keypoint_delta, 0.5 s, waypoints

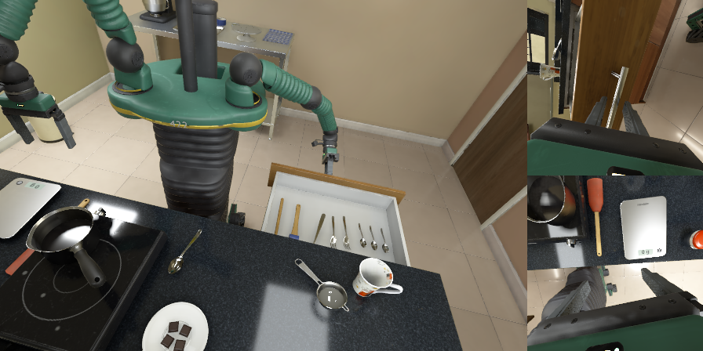R -574 525 627, 0 100 0, -100 0 4, 110. L 397 844 886, -6 50 -87, 9 87 49, 36. Base. Camera 881, 7 69 72, 99 -11 0

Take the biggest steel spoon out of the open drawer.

R500500499501500500501501500 L504474525502502500502502500 B500500500
